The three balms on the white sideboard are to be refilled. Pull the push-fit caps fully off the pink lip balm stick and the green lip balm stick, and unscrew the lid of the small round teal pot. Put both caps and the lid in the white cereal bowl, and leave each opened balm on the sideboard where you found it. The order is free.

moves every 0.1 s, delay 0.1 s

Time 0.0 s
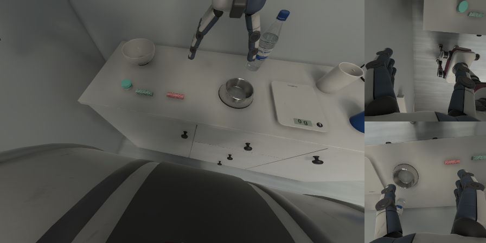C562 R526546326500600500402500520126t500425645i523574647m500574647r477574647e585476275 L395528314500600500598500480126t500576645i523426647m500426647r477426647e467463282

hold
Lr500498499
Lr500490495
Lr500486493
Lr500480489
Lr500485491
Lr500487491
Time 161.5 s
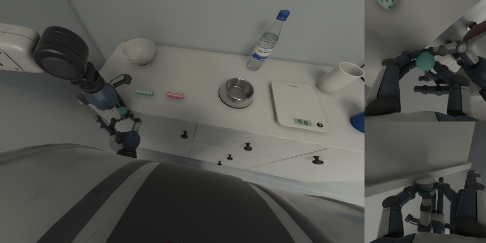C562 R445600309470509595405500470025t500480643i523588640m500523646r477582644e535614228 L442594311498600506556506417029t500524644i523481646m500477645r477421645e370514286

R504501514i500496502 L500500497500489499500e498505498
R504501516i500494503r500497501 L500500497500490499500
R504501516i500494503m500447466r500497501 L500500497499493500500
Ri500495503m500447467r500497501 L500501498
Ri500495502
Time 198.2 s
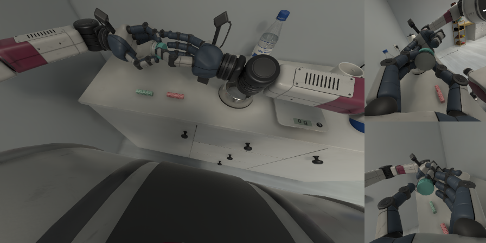C562 R491548332409497541539526588042t500469645i523529646m500529646r477529647e617548277 L482553336593500463467542416024t500521644i523480646m500479646r477424645e377543297

Rt500505500i500496500m500495500r500495500
Rt500505500i500496500m500495500r500495500
Rt500504500i500496500m500495500r500495500
Rt500504500i500496500m500501500r500495500
Rt500499500i500496500r500501500
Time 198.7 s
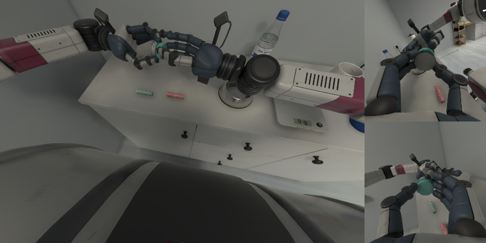C562 R491548332409497541539526588031t500475645i523523646m500523647r477523647e617548277 L482553336593500463467542416024t500521644i523480646m500479646r477424645e377543297

Rt500499500i500496500r500501500
Ri500496500
Ri500496500
Ri500496500
Ri500496500
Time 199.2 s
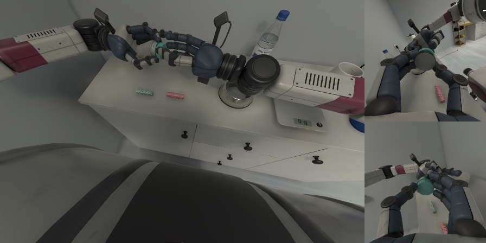C562 R491548332409497541539526588033t500474645i523517646m500525647r477524647e617548277 L482553336593500463467542416024t500521644i523480646m500479646r477424645e377543297

Ri500496500
Ri500496500
Ri500496500
Ri500495500
Ri500495500
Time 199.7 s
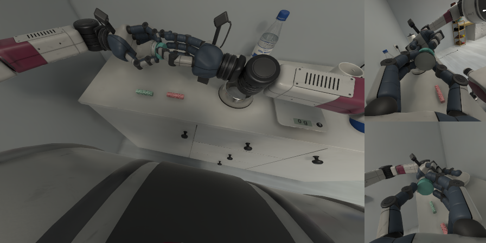C562 R491548332409497541539526588033t500474645i523511646m500525647r477524647e617548277 L482553336593500463467542416024t500521644i523480646m500479646r477424645e377543297

Ri500495500
Rt500504499i500499499m500498499r500497499
Rt500519493i500492496m500490497r500489497
Rt500532485i500486493m500483495r500482494
Rt500535481i500484491m500480493r500479492
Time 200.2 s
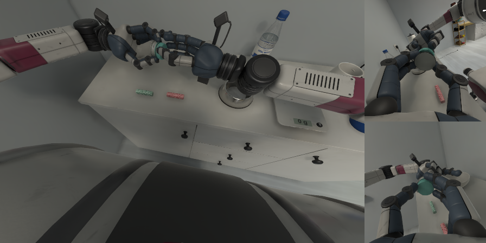C562 R491548332409497541539526588028t500477644i523505645m500523646r477522647e617548277 L482553336593500463467542416024t500521644i523480646m500479646r477424645e377543297

Rt500529483i500489494m500483494 Lt500472487i500525489m500522491r500499500
Rt500528483i500495497 Lt500469484i500528487m500525490
Rt500528483i500499500m500481493 Lt500466481i500531485m500528488r500499500
hold
Lt500466481m500527488
hold
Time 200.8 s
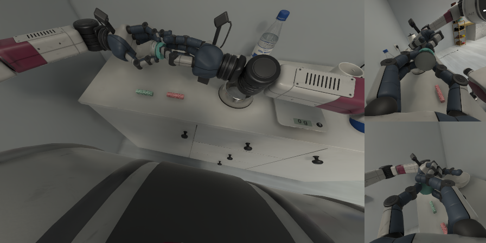C562 R491548332409497541539526588020t500484642i523490638m500522646r477521646e617548277 L482553337593500464467542415023t500520644i523480646m500480645r477422645e377543297

hold
Rt500526485i500502501m500483494r500481493
Rt500513494i500515506m500492497r500491497
Rt500492501i500531508m500504500r500505500
Rt500482503i500536507m500510500r500511500
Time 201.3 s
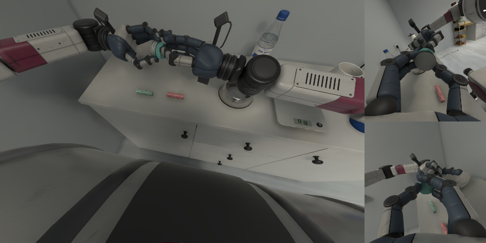C562 R491548332409497541539526588020t500484642i523498641m500522646r477521646e617548277 L482553337593500464467542415022t500520644i523480646m500480645r477422645e377543297

Rt500479503i500528504m500512501r500513501
Rt500481503i500517501r500509501 Lt500470485i500528487m500524490r500501501
Rt500491501m500504500 Lt500475489i500524490m500519493r500502501
Rt500498500m500501500r500501500 Lt500476490i500523491m500518494r500501500
Rt500502500
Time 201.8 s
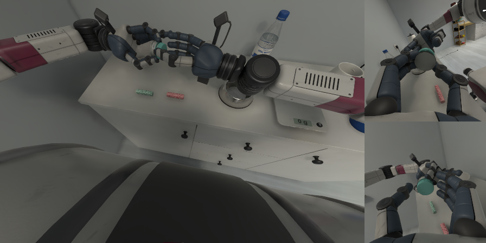C562 R491548332409497541539526588051t500464645i523531647m500533646r477533647e617548277 L482553336593500463467542416023t500520644i523480646m500480645r477423646e377543297

hold
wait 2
R499501500505500497500
R497501500510500495500
R496500500512499495500
R496501500512499495500
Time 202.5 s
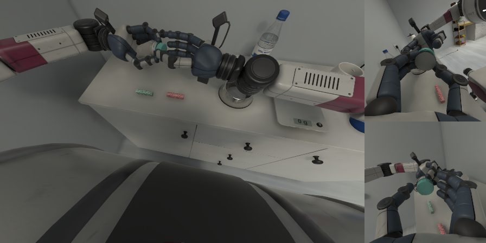C562 R490548332409497541539518590049t500466645i523532647m500533646r477533647e617547277 L482553336593500463467542416023t500521644i523480646m500480646r477424645e377543297

R497501501512499494500
R497500500512499495500
R498500500508500497500
R499501500
hold
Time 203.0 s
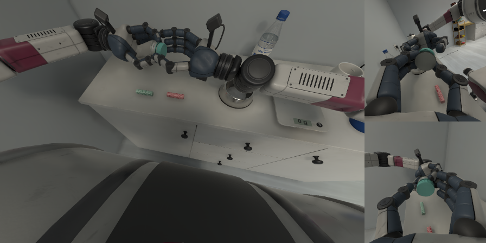C562 R489549332408497539539496592049t500466645i523532647m500533646r477533647e615548278 L482553336593500463467542416023t500521644i523480646m500480646r477424645e377543297

Rt500505500i500496500m500496500r500496500
Rt500506500i500495500m500495500r500495500
Ri500495500r500495500
Rt500506500i500495500m500495500r500495500
Rt500506500i500495500m500495500r500495500
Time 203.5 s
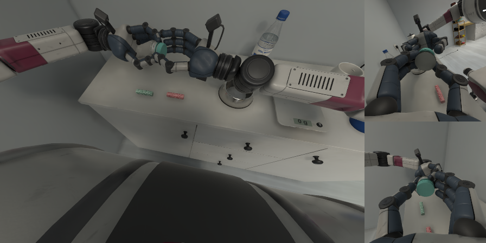C562 R489549332408497539539496592041t500470645i523528647m500529646r477529647e615547278 L482553336593500463467542416023t500521644i523480646m500480646r477424645e377543297

Rt500506500i500495500m500495500r500495500
Rt500501500i500495500m500495500r500495500
Ri500495500m500501500r500495500
Ri500495500m500501500r500495500
Ri500495500r500499500
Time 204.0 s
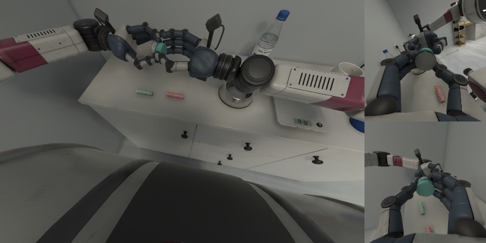C562 R489549332408497539539496592035t500473646i523521647m500526647r477522647e615547278 L482553336593500463467542416023t500521644i523480646m500480646r477424645e377543297

Rt500501499i500495500
Ri500495500
Ri500495500
Ri500495500
Ri500495500
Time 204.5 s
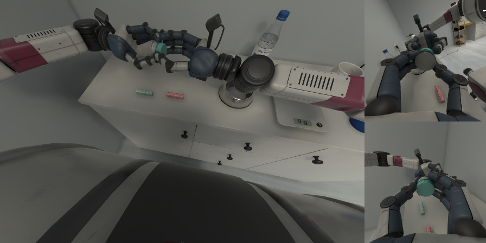C562 R489549332408497539539496592036t500473645i523514647m500527647r477522647e615547278 L482553336593500463467542416023t500521644i523480646m500480646r477424645e377543297

Ri500495500
Ri500495500
Ri500495500m500499500
Rt500508498i500497498m500496499r500495498
Rt500523492i500491495m500488497r500487496
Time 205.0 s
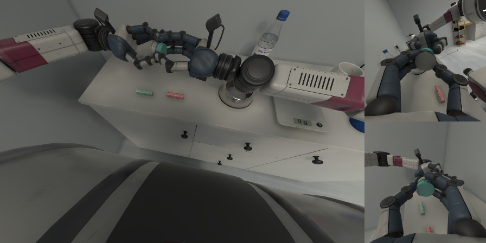C562 R489549332408497539539496592036t500473645i523507647m500527647r477522647e615547278 L482553336593500463467542416023t500521644i523480646m500480646r477424645e377543297

Rt500535483i500485491m500480494r500480493
Rt500537480i500485491m500478492r500477491
Ri500489494m500476491r500475490 Lt500472486i500526488m500521492r500499500
Ri500495498r500474490 Lt500468483i500529486m500524490
Rt500533482i500498501 Lt500465480i500531484m500526489
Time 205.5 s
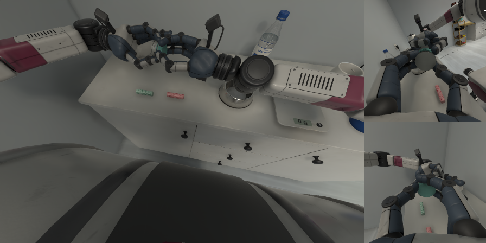C562 R488549332408497539539496592029t500479643i523491637m500526646r477522647e615547279 L482553337593500464467542415023t500521644i523480646m500480646r477423645e377543297

Ri500500501m500475491
hold
Lt500466481
hold
Lt500473487i500525489m500520492
Lt500490497i500509497m500507498
Lt500501500i500499500m500499500
Lt500502500i500498500m500498500
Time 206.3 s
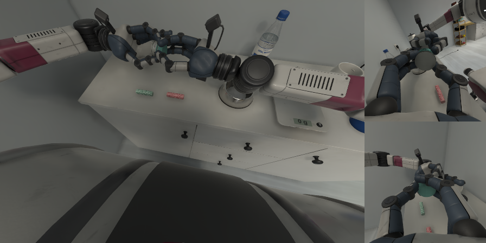C562 R488549332408497539539496592029t500479643i523489638m500526646r477522647e615547279 L482553336593500464467542415023t500521644i523480646m500480646r477422645e377543297

Lt500503500i500497500m500497500
Lt500503500i500497500m500496500
Lt500510500i500492500m500491501r500488494
Li500491500m500489501r500484491
Rt500532484m500474491r500473489 Li500494500m500489501r500484491
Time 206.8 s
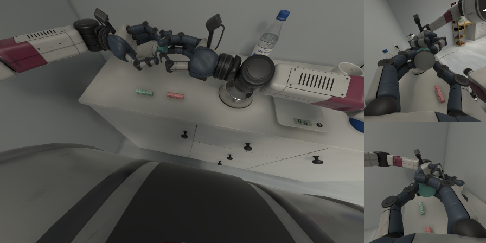C562 R489549332408497539539496592029t500480643i523489638m500527647r477523647e615547278 L482553336593500463467542416033t500526644i523474646m500475646r477420644e377543297

Li500498500m500489501r500487491
Lr500490492
Lm500491501r500493494
Lm500502500
Lm500505500
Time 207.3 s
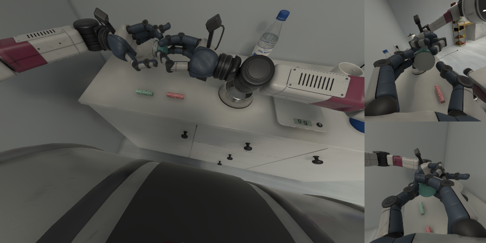C562 R489549332408497539539496592029t500480643i523489638m500527647r477523647e615547278 L482553336593500463467542416052t500533644i523468646m500463647r477400631e377543297

hold
L500500500501500499500
L500499500507499498500m500502500
L500499500514498498500
L499498500517497498500
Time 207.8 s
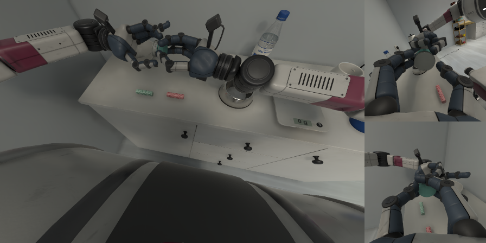C562 R489549332408497539539496592029t500480643i523489638m500527647r477523647e615547278 L482553336593500463467544416048t500533644i523468646m500467647r477398630e377543297

L499497500518497497500
Rt500531484m500473490r500472488 L499498501518497497500
L500498501516497497500
L500499500510498498500
hold
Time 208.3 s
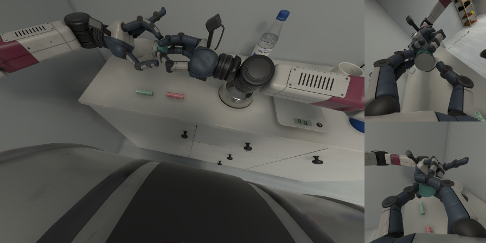C562 R489549332408497539539496592029t500480643i523489638m500527647r477523647e615547278 L482552337595506470475572435047t500533644i523468646m500468647r477398630e375542294

hold
Lt500497500i500504500m500505500
Lt500496500i500505500
Li500505500m500505500
Lt500496500i500505500m500505500
Lt500496500i500505500m500502499
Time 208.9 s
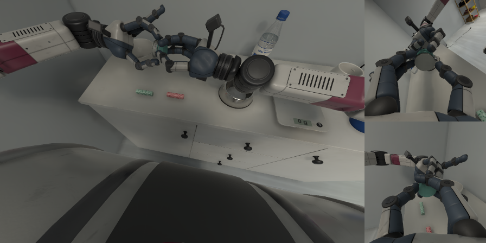C562 R489549332408497539539496592029t500480643i523489638m500527647r477523647e615547278 L482552337595506471476574437042t500531644i523472646m500471647r477398630e374542294

Lt500496500i500505500m500501499
Lt500496500i500505500
Rt500530485r500471488 Lt500496500i500505500
Lt500496500i500505500m500500501
Lt500501500i500501500
